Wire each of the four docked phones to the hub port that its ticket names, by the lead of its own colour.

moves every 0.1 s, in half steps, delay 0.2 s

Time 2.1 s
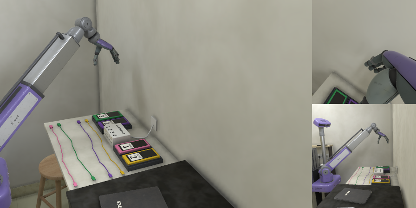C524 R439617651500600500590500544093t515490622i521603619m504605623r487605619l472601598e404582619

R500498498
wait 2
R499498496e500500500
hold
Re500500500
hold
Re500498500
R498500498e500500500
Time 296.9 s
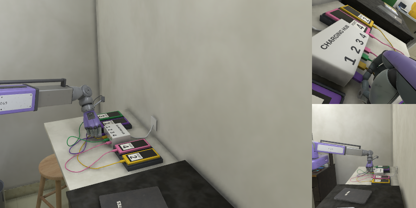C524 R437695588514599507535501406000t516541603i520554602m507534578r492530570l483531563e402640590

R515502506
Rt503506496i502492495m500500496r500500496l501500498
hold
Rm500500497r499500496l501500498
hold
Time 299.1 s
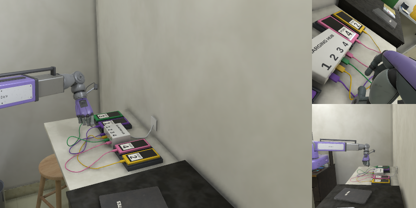C524 R426675584506599511540508409013t517525604i517571605m506537586r491531578l482532570e394621581

R459450477504494513500
R472466483503496509500
R485482492
hold
hold
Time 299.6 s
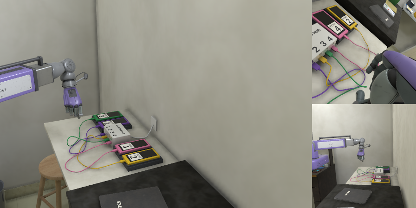C524 R414661578494599516544517412021t517520606i517576605m506536587r491531578l482532570e387607572

hold
hold
R500498498
hold
hold
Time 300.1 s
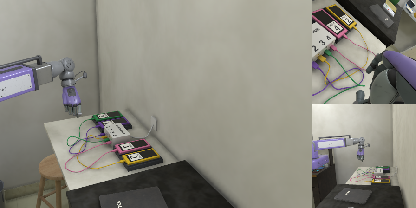C524 R413660578493599516544517412021t517520606i517576605m506536587r491531578l482532570e387607572

hold
hold
hold
hold
hold
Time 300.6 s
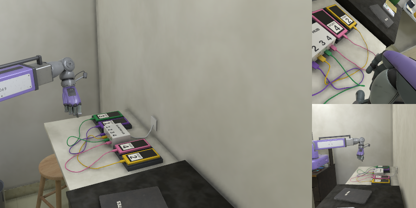C524 R413660578493599516544517412021t517520606i517576605m506536587r491531578l482532570e387607572

done
